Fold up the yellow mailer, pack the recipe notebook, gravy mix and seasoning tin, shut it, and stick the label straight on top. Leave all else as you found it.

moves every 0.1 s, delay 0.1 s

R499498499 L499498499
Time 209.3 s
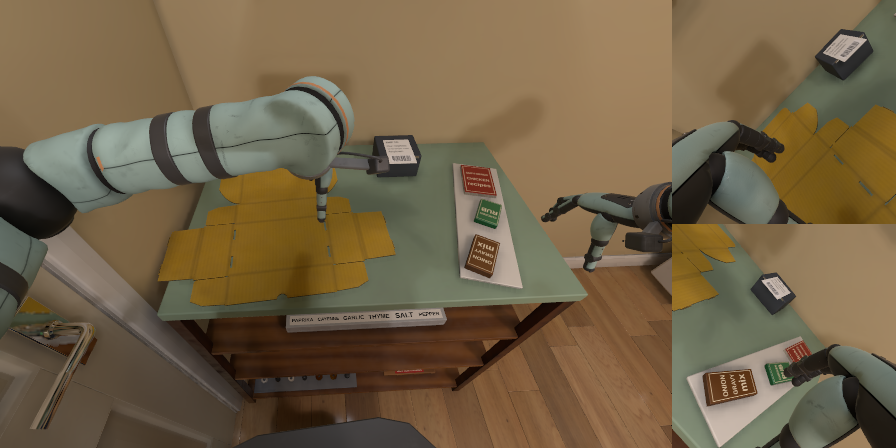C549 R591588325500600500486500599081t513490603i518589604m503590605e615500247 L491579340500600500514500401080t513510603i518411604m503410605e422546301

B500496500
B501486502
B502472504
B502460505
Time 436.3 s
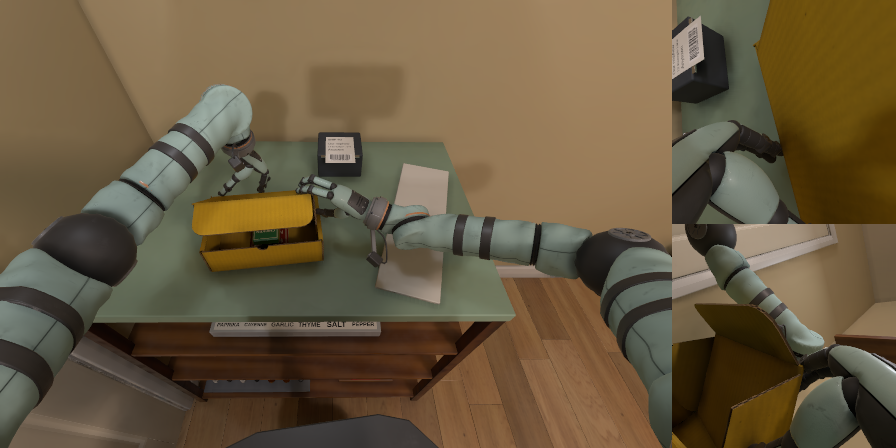C550 R486600354417541539455411500056t512504604i518573605m503574605e591576303 L448610370450585482437450440080t513511603i518415605m503411605e428567298

Rt501499501i499501500m500502500
R503498499t501492501i499508500m500508500
R507496499t501486500i500515499m500513500
R513491498t500485498i500515498m500514500
R518486496500501500500t500492498i501512496
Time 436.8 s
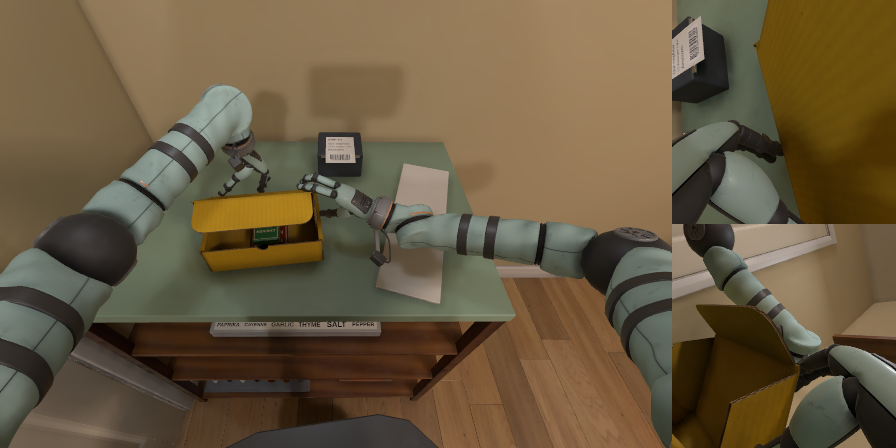C550 R489599354417541539455411500078t513494604i517586605m503584606e592576303 L448610370450585482437450440080t513511603i518415605m503411605e428567298

R517481490497500497500t500497499i501505498
R512479483493499494500i500499500
R506483476488499491500
R501488471484499488500i500499500 Lt501500500
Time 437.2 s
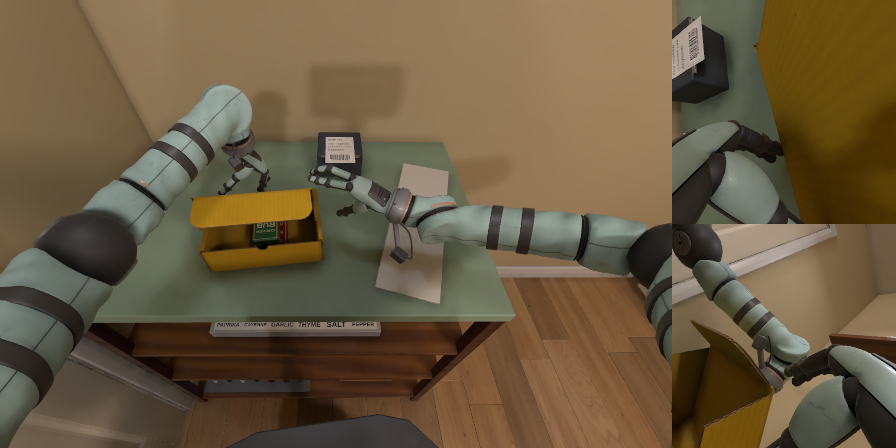C550 R495592349421549535450414507081t513489603i517589604m503590605e601569300 L448610370450585482437450440080t512511603i518415605m503411605e428567298

R498491470483499486500 L499499498
R492494468483499486500 Lt502500500
R485496472487502488500i500504499
R484497481492506489500e477567485
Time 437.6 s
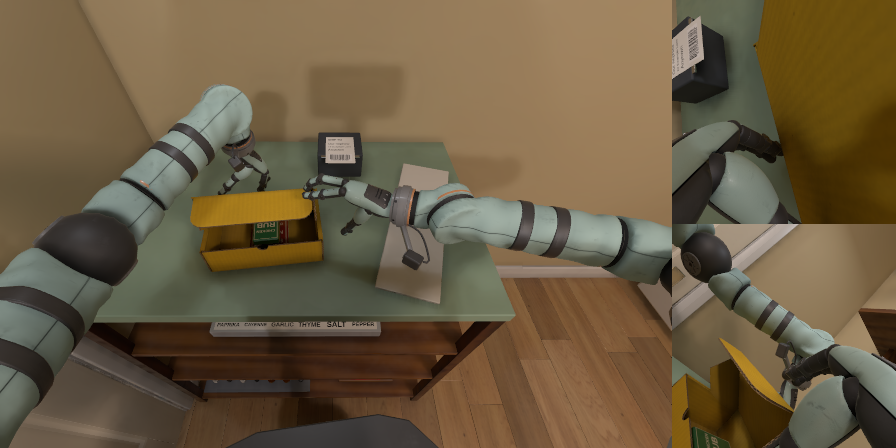C550 R493590334434573518432432528081t513489603i517586605m503590605e605576293 L448610370450585482437450440080t512511603i518415605m503411605e428567298

R483498487495510490500 Lt502499501
R472499487496514489500 Lt503499501
R464498487496518487500
R462497487497519487500
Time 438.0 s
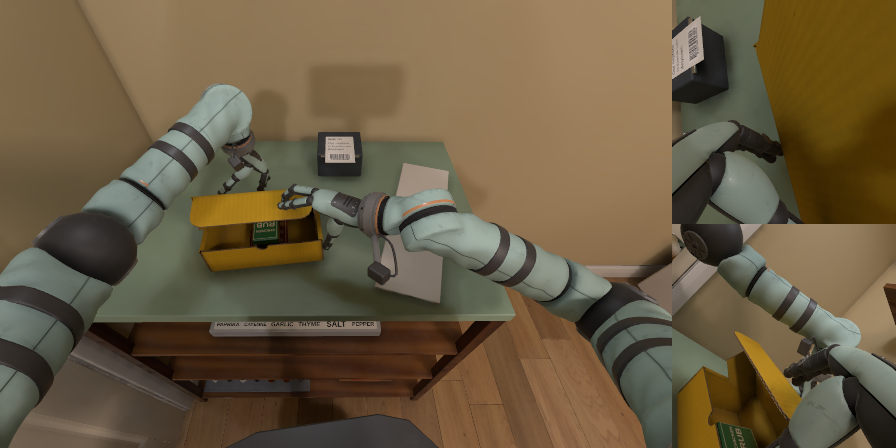C550 R482590329452584524430447547081t513489603i517589604m503590605e586594294 L447609370450585482437450440080t512511603i518414605m503411605e428567298

R465498487497518489500
R474499489498513491500
R484498492499508494500 Lt502498501
R494498496500504497500
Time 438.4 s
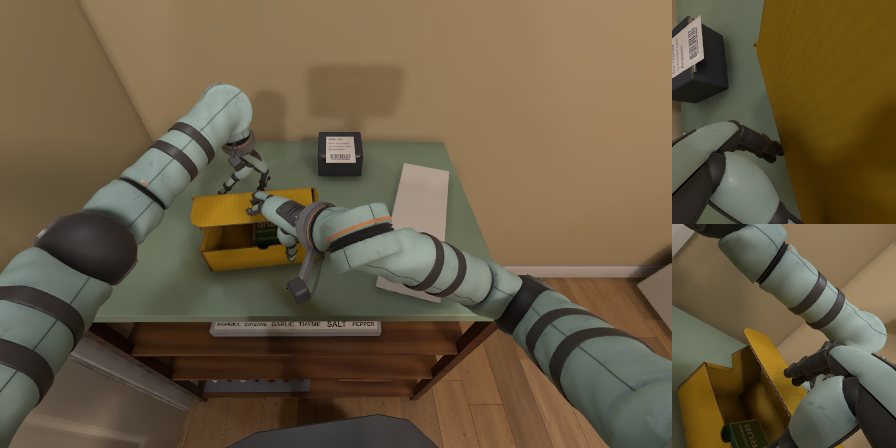C550 R472590325468590529434457561081t513489603i517589604m503590605e568597298 L448610370450585482437450440080t513511603i518414605m503411605e429567298

R499499498
hold
hold
hold
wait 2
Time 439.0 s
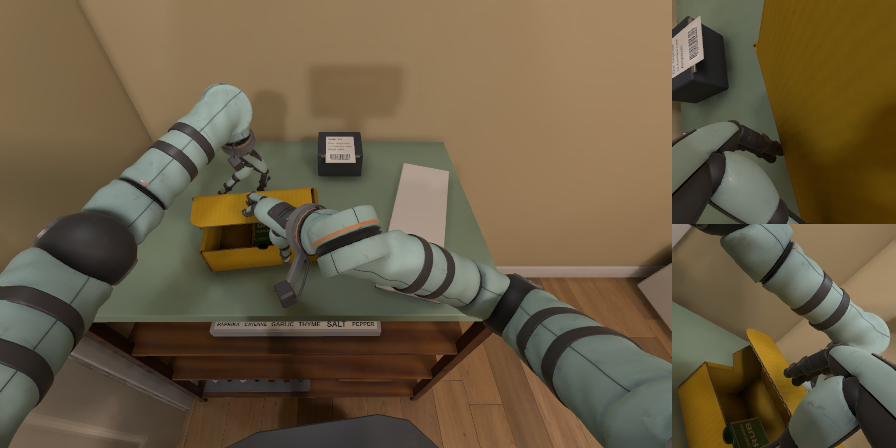C550 R471590324470591530435458563081t513489603i517589604m503590605e564597298 L448609370450585482437450440080t513510603i518414605m503411605e428567298

Lt503499500
hold
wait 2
Lt502499501
Lt503499501
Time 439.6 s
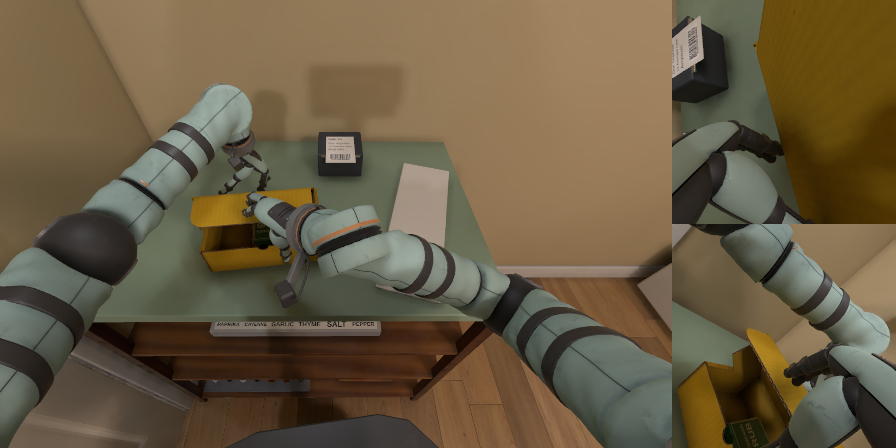C550 R471590324470591530435458563081t513489603i517589604m503590605e564597298 L448610370450585482437450440080t513510603i518414605m503411605e428567298

Lt502499501
hold
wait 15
R500500500 L499498498500500500500
R499501501 L499498498499501500500
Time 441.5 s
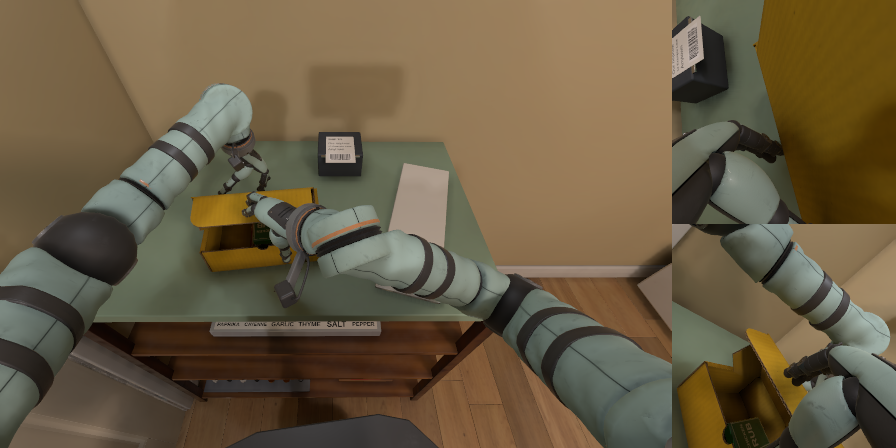C550 R471590324470591530435458563081t513489603i517589604m503590605e564597298 L448609370450585482437450440080t513511603i518414605m503411605e428567298

R498503501 L499498498499502501500
R498505501 L499498497500502501500
R498509501 Lt501499500
R499513500 L499499497t500499500
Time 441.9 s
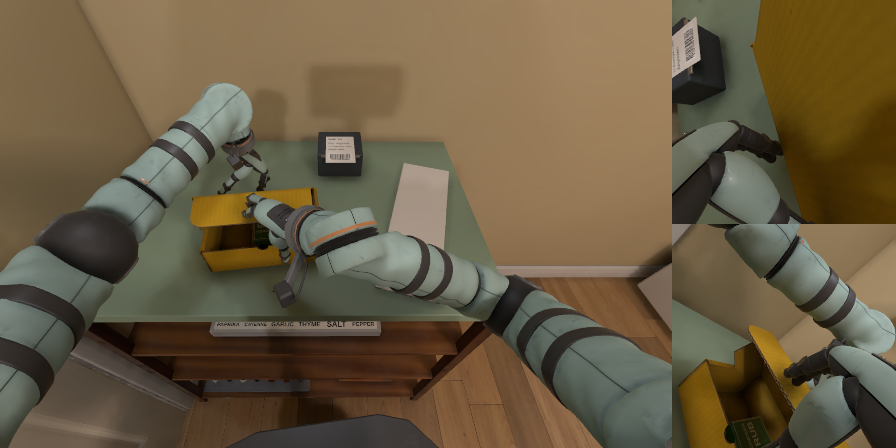C550 R470592325470591530435458563081t513489603i517589604m503590605e564598298 L447609370449584482436449442080t514510604i518414605m503411605e429566298

R500516500 L499499497501499499500t499500500
R500516501m500499500 Lt500501500
R499514502 L499499498501499499500t500501500i501496499
R499513504 Lt500501500
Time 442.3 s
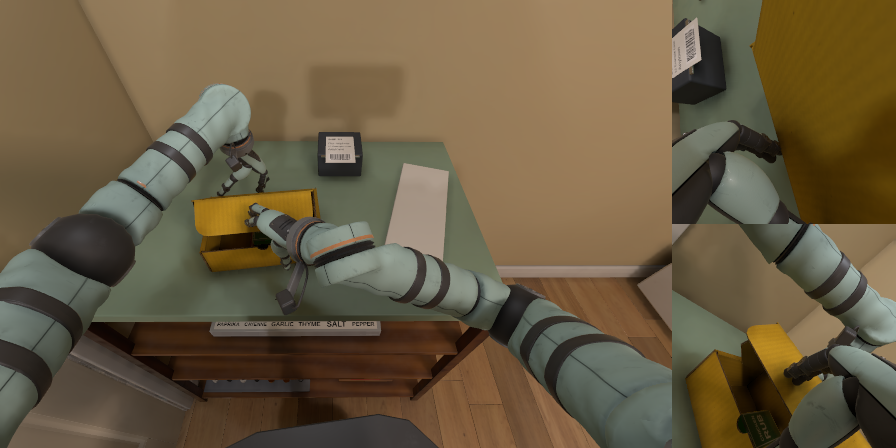C550 R470598326469590530435457563081t513489603i517589604m503591605e566600295 L447609369450585482436450442080t513510604i517413605m503411605e427567298

R499512505m500499500 L500499498501499499500i501496499
R499513505 L500500498501498498500t499500500i500499500
R500513505 L500500497502498497500t499500500
R500513504 L500500497503497497500
